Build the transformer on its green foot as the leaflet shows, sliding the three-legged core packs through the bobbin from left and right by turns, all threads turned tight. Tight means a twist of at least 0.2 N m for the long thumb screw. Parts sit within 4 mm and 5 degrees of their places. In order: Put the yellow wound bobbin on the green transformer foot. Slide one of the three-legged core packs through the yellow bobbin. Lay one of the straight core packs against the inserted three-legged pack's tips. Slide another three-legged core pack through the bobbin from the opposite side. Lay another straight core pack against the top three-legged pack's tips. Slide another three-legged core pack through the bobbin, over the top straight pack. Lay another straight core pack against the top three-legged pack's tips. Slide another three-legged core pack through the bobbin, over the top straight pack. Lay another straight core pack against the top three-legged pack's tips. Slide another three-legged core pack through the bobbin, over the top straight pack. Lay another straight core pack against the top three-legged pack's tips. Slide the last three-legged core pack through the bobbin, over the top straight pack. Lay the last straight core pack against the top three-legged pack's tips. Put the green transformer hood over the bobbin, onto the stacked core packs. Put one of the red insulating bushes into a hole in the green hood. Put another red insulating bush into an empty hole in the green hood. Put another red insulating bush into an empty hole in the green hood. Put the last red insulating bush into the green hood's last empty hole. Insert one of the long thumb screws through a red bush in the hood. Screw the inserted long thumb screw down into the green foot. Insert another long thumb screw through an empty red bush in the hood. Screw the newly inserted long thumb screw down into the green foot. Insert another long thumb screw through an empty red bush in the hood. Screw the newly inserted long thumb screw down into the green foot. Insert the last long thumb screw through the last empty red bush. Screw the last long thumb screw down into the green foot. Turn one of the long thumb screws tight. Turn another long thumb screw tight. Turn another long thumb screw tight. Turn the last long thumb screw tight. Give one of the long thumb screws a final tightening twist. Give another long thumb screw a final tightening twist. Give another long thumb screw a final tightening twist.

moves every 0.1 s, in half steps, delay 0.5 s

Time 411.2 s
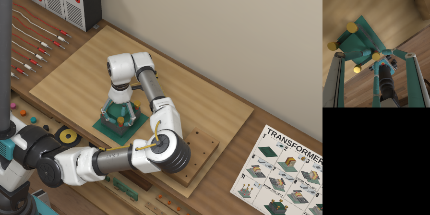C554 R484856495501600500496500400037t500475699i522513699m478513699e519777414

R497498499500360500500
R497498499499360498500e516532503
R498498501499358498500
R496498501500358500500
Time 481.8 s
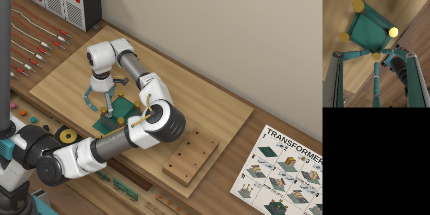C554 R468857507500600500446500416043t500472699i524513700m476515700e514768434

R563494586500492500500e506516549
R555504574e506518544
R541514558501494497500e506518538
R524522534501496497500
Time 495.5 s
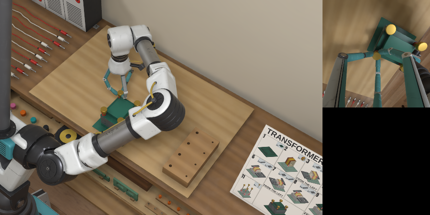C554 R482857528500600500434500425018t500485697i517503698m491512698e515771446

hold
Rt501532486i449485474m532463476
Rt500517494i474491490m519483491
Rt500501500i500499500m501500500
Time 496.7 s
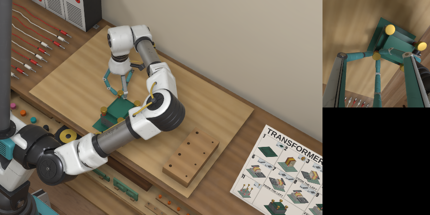C554 R482857528500600500434500425024t500482698i519505699m488513699e515771446

R497498499500478500500t500500501i500502501
R497498499500436500500
R497498499500422500500e518528502
R497498499500444500500
hold
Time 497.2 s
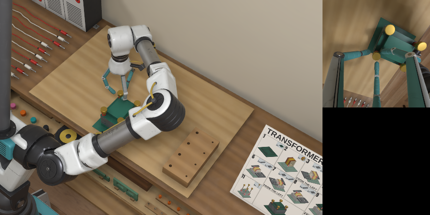C554 R482857528500600500434500425039t500474699i522512699m478514699e515771446

hold
R496496501499498498500
hold
hold
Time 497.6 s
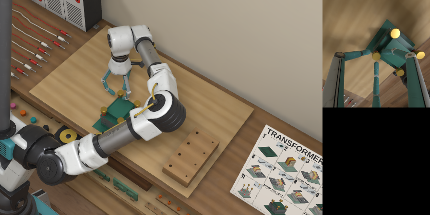C554 R482857527500600500461500408040t500474700i523513700m478513700e517774446

hold
Rt500502499i498499499m502498499
Rt500511497i487493496m513492496
Rt500502500i498499500m502499500
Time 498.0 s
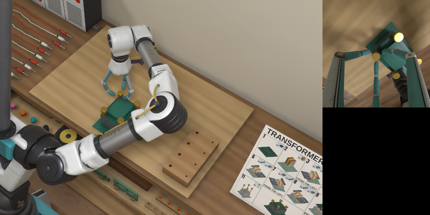C554 R482857527500600500467500406040t500474700i523513700m478513700e517774446

Rt500507499i491495498m509495498
Rt500514495i482489493m519489493
Rt500529489i465480483m535480483
Rt500532485i458476476m542476476
Rt500531487i459476477
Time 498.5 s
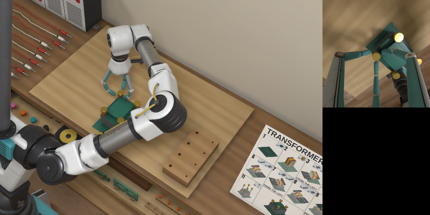C554 R482857528501600500467500406024t500481698i516509697m485509698e517774446

hold
hold
hold
hold
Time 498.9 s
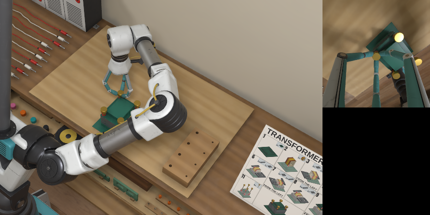C554 R482857528501600500467500406018t500485696i514509697m487508697e517774446

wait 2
R497496499500512500500
R497496499500532500500
R497496499500550500500
R497496499502560499500e494490496
R497496499502560499500t500530487i456478476m538475477
R497496499500556500500t500527489i459483479m533475480
R497496499500544500500t500528489i456484478m533472479
R499496498500526500500t500530488i453485476m533469478
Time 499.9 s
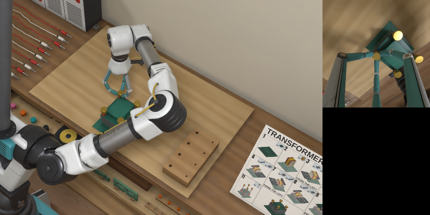C554 R482857528500600500453500412018t500485696i515507697m489509697e516773446

R499496496500512500500i451487476m531467478
R497496497500506500500i451488476m530466478
Ri451489476m530465478
Ri451490476m530464477
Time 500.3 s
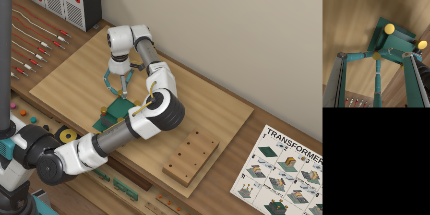C554 R482857528500600500427500431018t500485696i517503697m492512697e514770446

hold
R497496499500502500500t501529488i450491476m529463477
Rt501530488i449492476m529462477
hold
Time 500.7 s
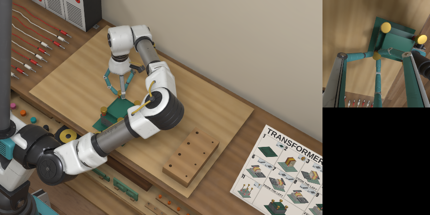C554 R482857528500600500423500436018t500485696i517503697m492512697e514770446

Rt501530487i449493475m529461476
hold
R496498499500500500500t501529488
R496498501
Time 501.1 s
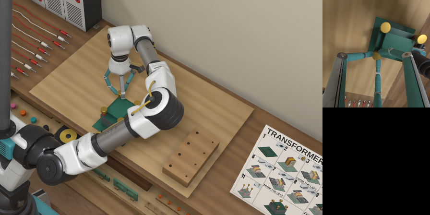C554 R482857528500600500423500436018t500485697i516504697m491512697e514770446

Rt501530488i454489477m534463476
Rt501531487i462482479m536465474
Rt500533486i497479497m537497484
Rt500529488i501487500m533502487
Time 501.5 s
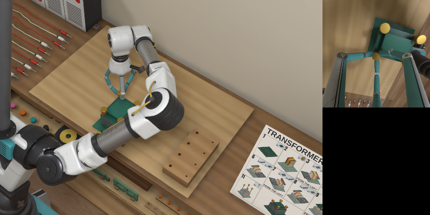C554 R483857527500600500423500436018t500485697i512508697m487509698e514770445

R487492492t500516494i510496506m521509495
R487490494t500494502i531508513m498521506e511516501
R489484493t500479505i544520515m480531510e513520502
R490478495t500476505i539518511m478532510e515520499
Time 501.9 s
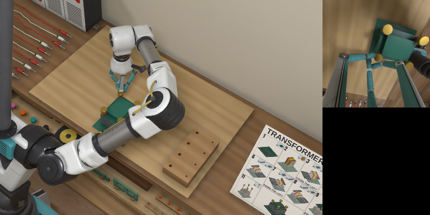C554 R484858529500600500423500437025t500494694i473498680m497476687e514770446

R496478495i538519510e509512497
R499482496t500495501i529513506m494510502e506508498
R497482497t500501500i507503501m500505500
R492484496i495498499
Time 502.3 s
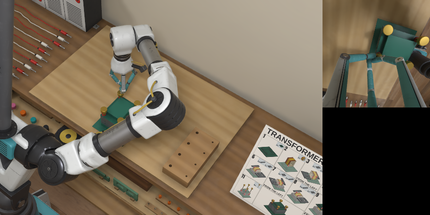C554 R483856529500600500423500436009t500489696i494499690m490488693e515771446

R492492496i491496499
hold
R496500499
hold
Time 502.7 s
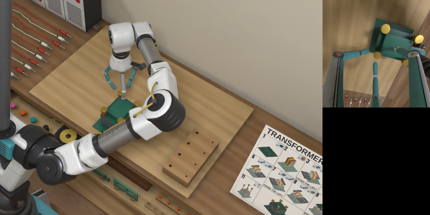C554 R483853528500600500423500436051t500471700i534518701m475514700e515772445

hold
hold
R492506503
R489516506
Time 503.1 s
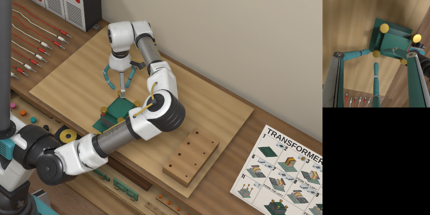C554 R482852528500600500423500436044t500472700i525514700m476514699e515771445

R490524508
R493526504
R496518501
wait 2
Rt500503500i497498500m502499500
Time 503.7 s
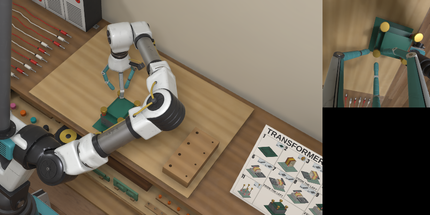C554 R481855528500600500423500436044t500472700i525514700m476514699e515772447

Rt500504499i495497499m505498499
Rt500516495i480489493m520489494
Rt500502500i498499500m502499500
Rt500509498i486492496m511494497
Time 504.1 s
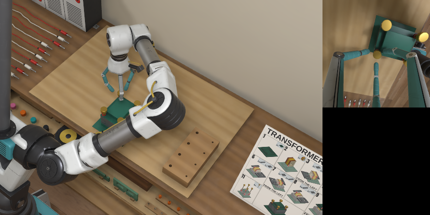C554 R481858529500600500423500436044t500472700i525514700m476514699e515772447

Rt500494503i503501502m491505504
Rt500498502m498501502
Rt500496502m499500503
Ri501500500
Rm504497500
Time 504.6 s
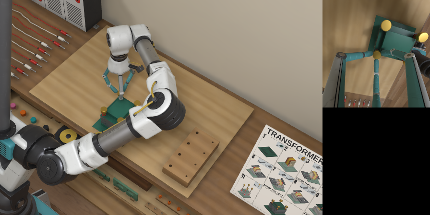C554 R481858528500600500423500436026t500480698i519511699m486508697e516772447

Rt500509497i489494496m509495496
Rt500524491i471483488m525485487
Rt500535485i456475478m538478477
Rt500533485i454473475m540478475
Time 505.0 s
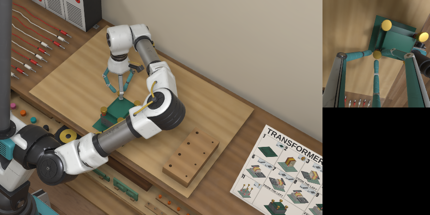C554 R481858529500600500423500436029t500478700i521512700m485509700e515772447

hold
Rm539479476
Ri455472474
hold
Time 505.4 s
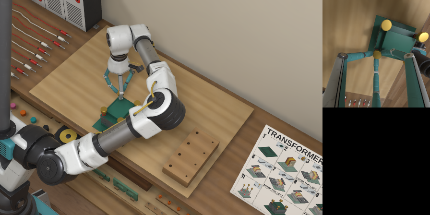C554 R481858529500600500423500436017t500485697i518511699m491504697e515772447

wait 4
R497494499
Ri455471474m540480476
hold
hold
R497494499500510500500
R499494498500520500500
R499494498500526500500
R499494498501528497500e501498496
R501494497501520497500
Rt500531487i453474474m538479477
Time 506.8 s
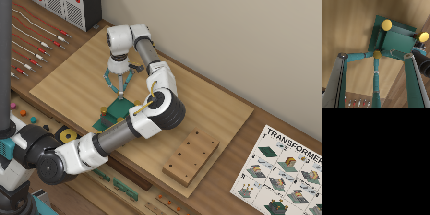C554 R481858529500600500423500436016t500486697i517511699m492504697e515772447

hold
hold
R501494496500508500500
R501494496500516500500
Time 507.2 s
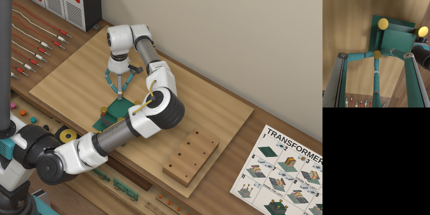C554 R481858529500600500414500448016t500486697i519509699m494506697e515771447

R503494495500522500500t500530487i452476474m537477477e503504497
R502494493499524498500e506510500
Ri450478473m536476477
R502494493
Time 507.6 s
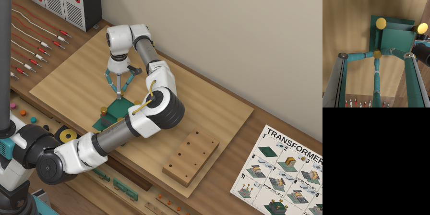C554 R481858529500600500413500450016t500486697i519509699m494506697e515771447

R502494493500504500500
Ri449480473m535475477
hold
hold
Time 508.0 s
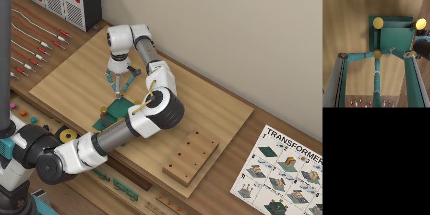C554 R481858529500600500408500461016t500486697i520508699m495507697e515772447

R502494493499510498500i448481473m534474477
R503494491499518498500
R503494491499524498500
R503494491499524498500
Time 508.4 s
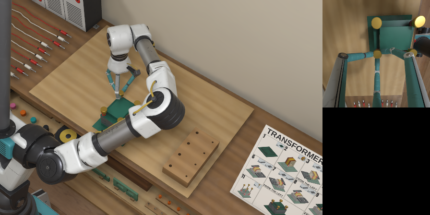C554 R481858529500600500407500463016t500487697i520508699m495507697e516772447

Rt501529488i448481473m535473477
hold
hold
Rt501529488i447482473
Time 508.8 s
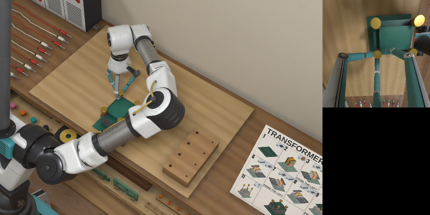C554 R482858529500600500405500468016t500487697i519509699m494507697e515772446

hold
R497496497500500500500t501529488i447482472m535472476
R496498493t500532486i481475487m539483477
Rt500533485i492476491
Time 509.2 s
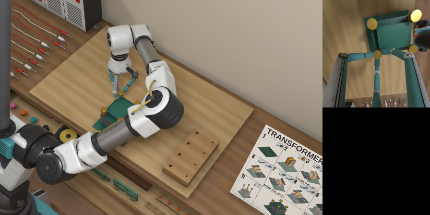C554 R482858529500600500403500475016t500487697i519510699m494507697e515771446

Ri491476491
Rt500533485i489480489m538488479
Rt500525490i496484494m529493486
Rt500504498i516496504m506507499
